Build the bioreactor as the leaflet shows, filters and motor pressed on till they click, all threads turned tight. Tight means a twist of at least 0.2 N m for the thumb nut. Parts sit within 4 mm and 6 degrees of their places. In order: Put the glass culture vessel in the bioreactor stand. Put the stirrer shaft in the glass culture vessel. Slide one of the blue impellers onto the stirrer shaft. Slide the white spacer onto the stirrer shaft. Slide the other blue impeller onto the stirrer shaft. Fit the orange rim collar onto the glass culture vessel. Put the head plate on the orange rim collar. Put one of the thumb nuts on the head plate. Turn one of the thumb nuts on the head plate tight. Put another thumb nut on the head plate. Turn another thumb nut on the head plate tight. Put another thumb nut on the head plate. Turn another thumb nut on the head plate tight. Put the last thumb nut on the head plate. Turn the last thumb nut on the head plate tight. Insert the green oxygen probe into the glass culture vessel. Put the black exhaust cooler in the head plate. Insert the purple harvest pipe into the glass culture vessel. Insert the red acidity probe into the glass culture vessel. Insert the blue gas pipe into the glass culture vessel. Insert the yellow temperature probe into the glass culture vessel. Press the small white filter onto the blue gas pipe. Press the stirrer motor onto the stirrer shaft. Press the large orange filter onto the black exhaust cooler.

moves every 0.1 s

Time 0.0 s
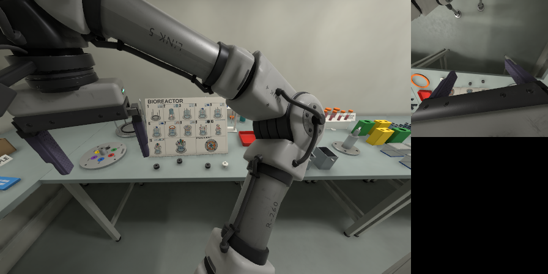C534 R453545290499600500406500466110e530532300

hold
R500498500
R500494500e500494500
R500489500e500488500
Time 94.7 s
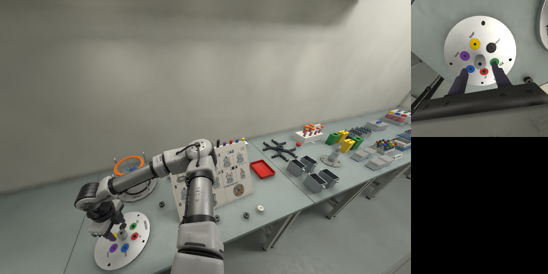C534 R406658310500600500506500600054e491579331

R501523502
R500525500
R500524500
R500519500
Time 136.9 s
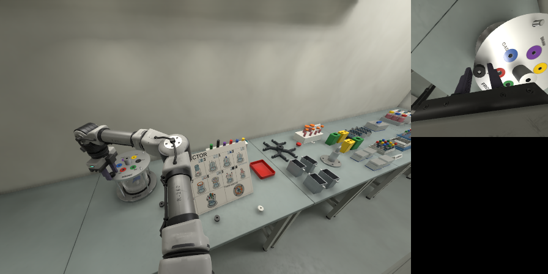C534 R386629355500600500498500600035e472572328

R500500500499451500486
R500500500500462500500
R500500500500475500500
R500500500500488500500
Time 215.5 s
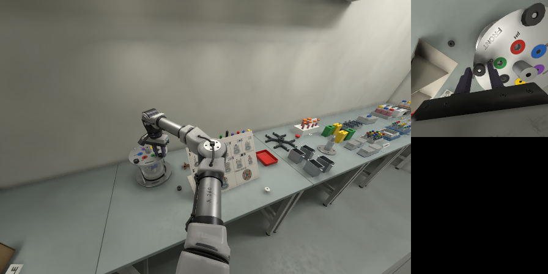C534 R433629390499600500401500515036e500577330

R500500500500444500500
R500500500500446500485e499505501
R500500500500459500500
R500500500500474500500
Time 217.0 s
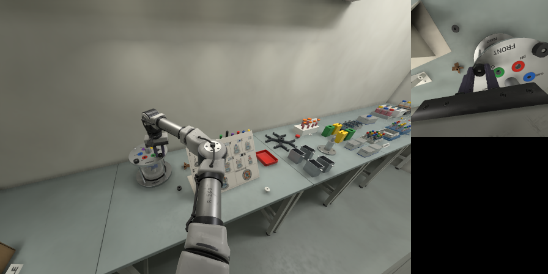C534 R433629390500600500401500485025e500578330

R500500501501555499500
R501500501501555499500
R500500501501555500500
R500500501501555500500
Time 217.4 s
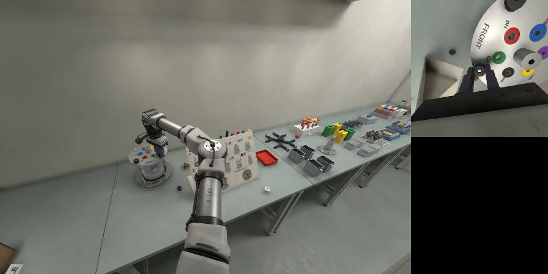C534 R433629390499600500421500561025e500577330

R500500501500555499500
R500500501500555499500
R500500501501555499500
R500500501501555499500
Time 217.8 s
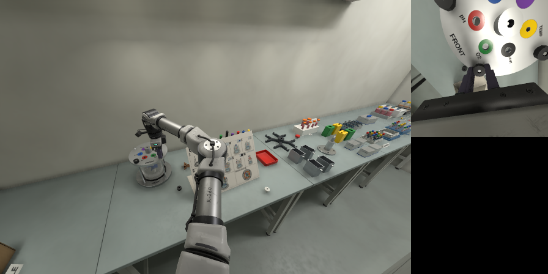C534 R433629390499600500489500599025e500576330

R500500501501555499500
R500500501501555500500
R500500501501555500500
R500500501501555499500
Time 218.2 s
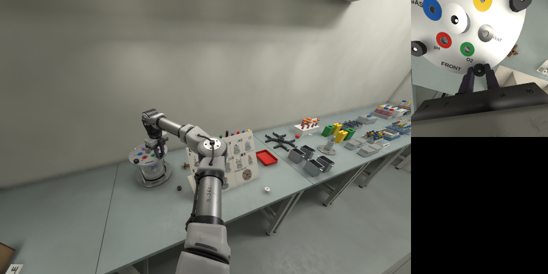C534 R433629390499600499563501577025e500575330

R500500501501555499490
R500500501501555499500e500500500
R500500501501555499500
R501500501501555499500
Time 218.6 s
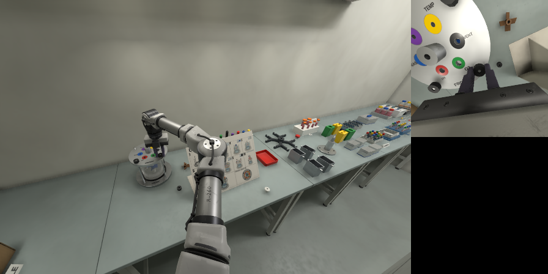C534 R433629390499600499600501508024e500575330

R501500501501552499500
R501500501501540499500
R501500501501528499500
R501500501501522499500
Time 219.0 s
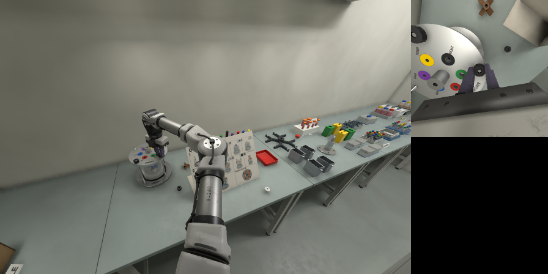C534 R433629390499600500587501451024e500574330

R501500501501521499500
R501500501500522499500
R501500501500522499500
R501500501500521498500
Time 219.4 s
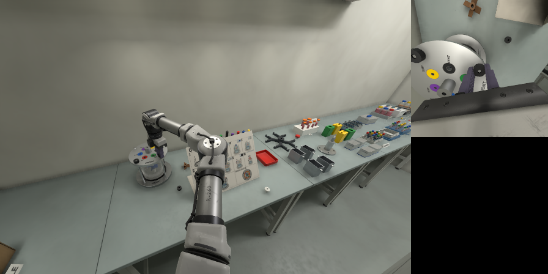C534 R433629390499600500568501426024e500574330

R501500501500521498500
R501500501500522499500
R501500501500522499500
R500500500500500500500
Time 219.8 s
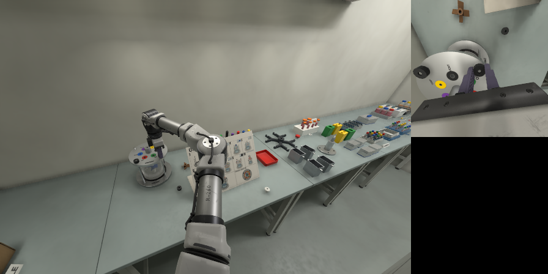C534 R433629390499600500543500410024e500573329

hold
hold
hold
hold
R500500500500500500500
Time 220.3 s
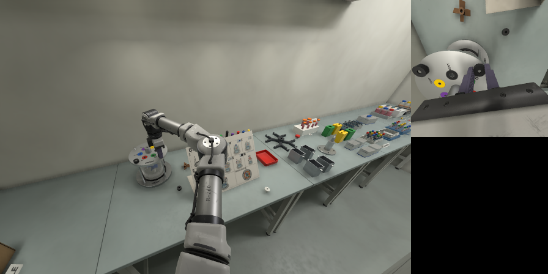C534 R433629390499600500549500413024e500573329

R500498500500506500500
R500498500500512500500
R500498500500515500500
R500498500500516500500
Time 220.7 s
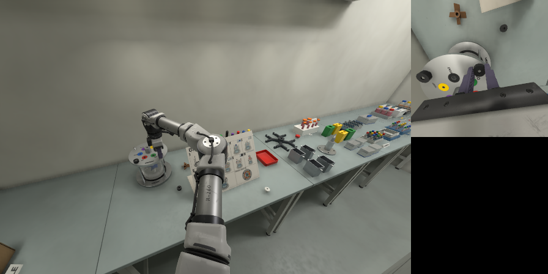C534 R433629390499600500535500406024e500573329

R500498500500516500500
R500498500500515500500
R500498500500510500500
R500498500500505500500
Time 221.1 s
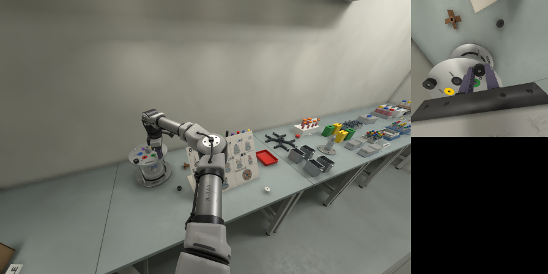C534 R433629390499600500521500402024e500572329

hold
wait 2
R500498500500502500514
hold
hold
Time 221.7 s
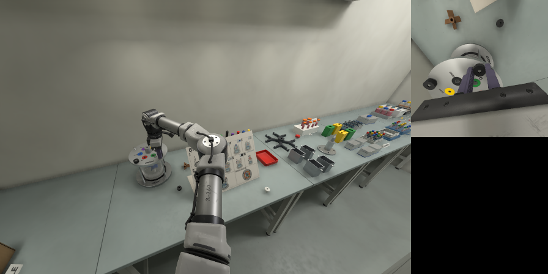C534 R433629390499600500520500402034e500572329

hold
hold
hold
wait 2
R500501500
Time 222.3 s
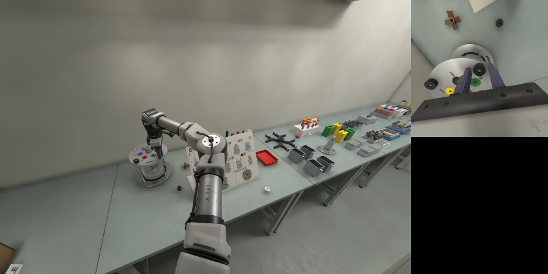C534 R433628390499600500518500402038e500572329

hold
hold
hold
R500493500
R500485499500499500505
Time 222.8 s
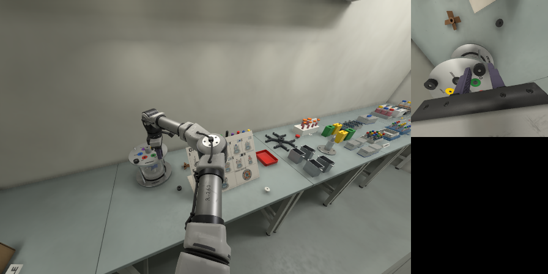C534 R433628390499600500518500402038e500572329

R502475498500492500500
R504470497500484500500
R506475495500475500500
R508485493499468500500
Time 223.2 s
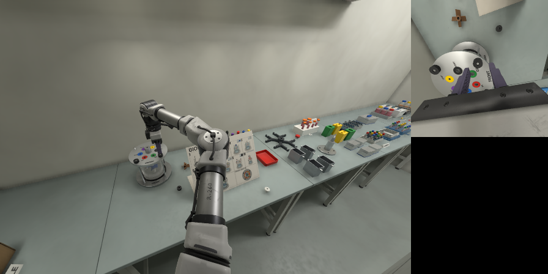C534 R434617388499600500540501408043e501567328

R509496493499464500500
R509504492500462500500
R509508492500462500500
R509509492500462500500
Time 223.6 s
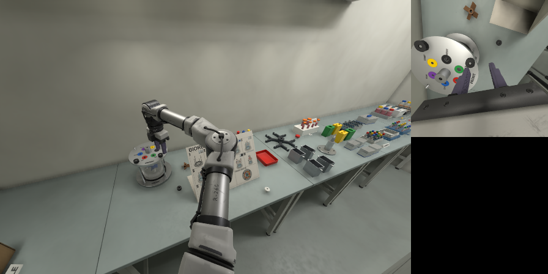C534 R438617385499600500582500443043e507567327

R509510492500463500500
R508510492499463500500
R509510492499462500500
R509511492500462500500
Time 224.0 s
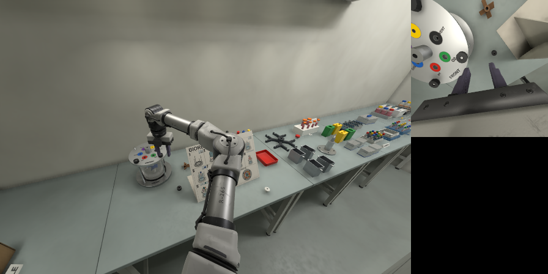C534 R442622382500600499600500495043e512570326

R509512492500462500500
R508512492500462500500e512512498
R509513492500463500500
R509513492499463500500
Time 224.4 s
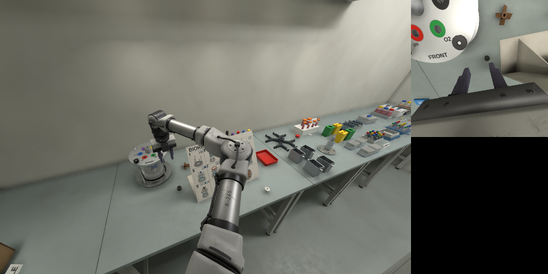C534 R446627378500600500587500549043e518574325

R509513492499462500500
R508513492500462501500
R509514492500462501500
R509516492500462500500
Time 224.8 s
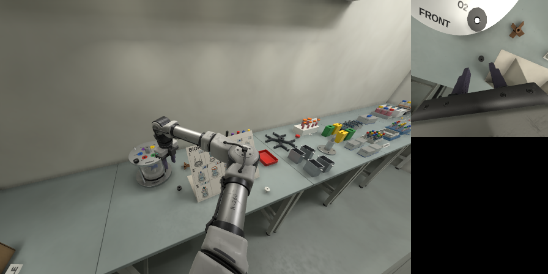C534 R450633375500600500547500588043e524578324

R509525492500463500500
R508535492499463500500
R508539492499464500500
R507538493500468500500
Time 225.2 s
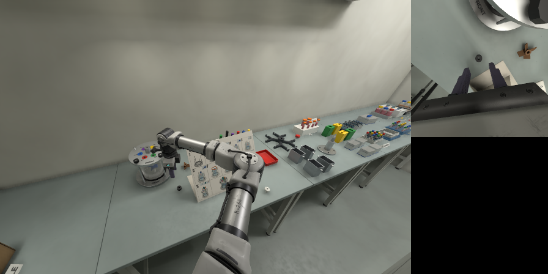C534 R453646371500600500494500600043e528585322

R505536495500476501500
R503533497500485501500
R501525498500493500500
R500516499
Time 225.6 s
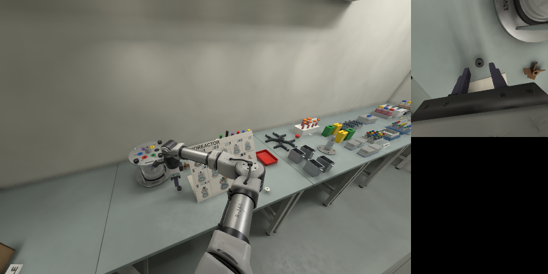C534 R455660370500600500469500595043e530592321

R500508500
R500504500
R500502500
hold
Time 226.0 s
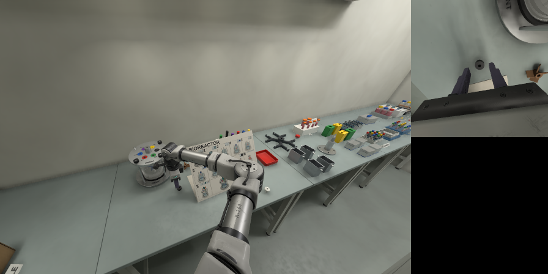C534 R455663370500600500469500595043e529593321

hold
hold
R503506500
R505512501
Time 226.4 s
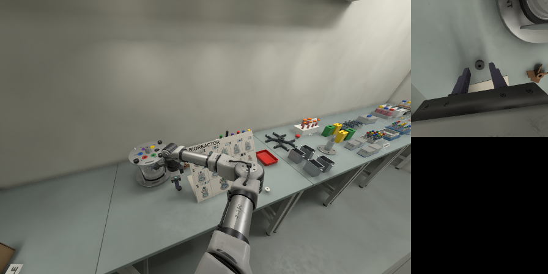C534 R456664370500600500469500595043e530593321

R505520501e502514497
R505525501
R503524500
R501517500
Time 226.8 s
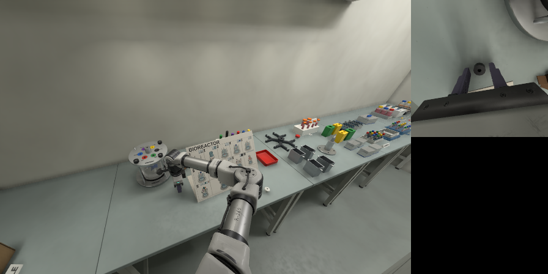C534 R458674370500600500469500595043e530599320

R500508500
hold
R500500500
R500500500500500500460
R500500500500500500460
R500500500500500500460
hold
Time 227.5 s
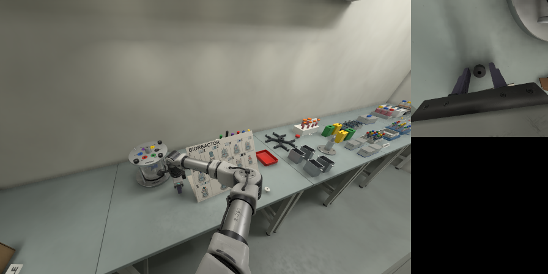C534 R458675370500600500469500595036e530600320

hold
R500500500500500500471
hold
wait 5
R500493500
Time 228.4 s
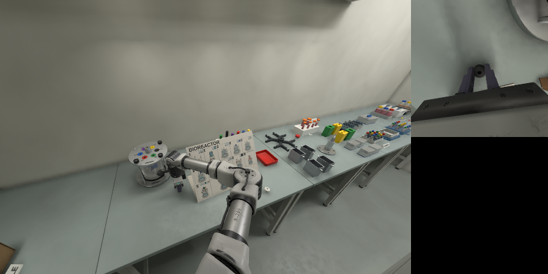C534 R458675370500600500469500595024e530600320

R500484500
R500471500
R499459500
R494453499500497500500
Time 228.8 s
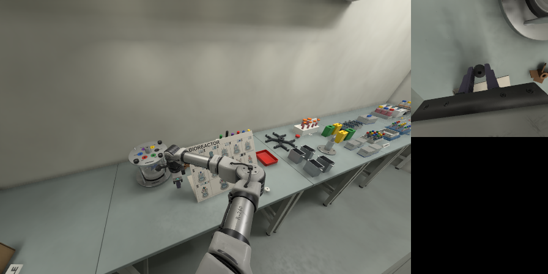C534 R457664370500600500469500595024e531594320

R487454496500494500500
R472463490500489500500
R459472486500484500500
R451476483499480500500
